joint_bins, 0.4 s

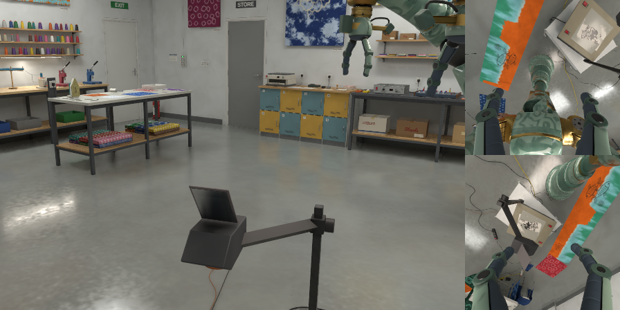R joints 6 141 15 76 -39 112 90, 264 -338 1464, 4 3 -100, -5 100 3, 65, tips 0 -38 97, 0 37 97. L joints 157 7 -116 67 -26 105 -37, 303 -6 1455, 0 0 -100, 0 -100 0, 83, tips 0 50 96, 0 -49 97. Torso joints 531. Camera 653 424 1505, -19 -95 -25, -98 19 1

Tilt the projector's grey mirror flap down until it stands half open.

115 87 128 136 108 76 90 135 128 133 129 128 114 127 128 129 128 129 128 128 128 255 128 128 128 128 128 128 128
